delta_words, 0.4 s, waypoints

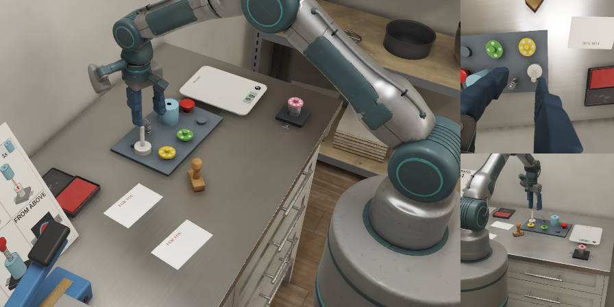R -160 939 1185, 1 100 0, -76 0 -65, 51. Camera 1965, 5 66 75, 100 -7 0

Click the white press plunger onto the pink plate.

R left 2 down 37 tipaway 0 close 32
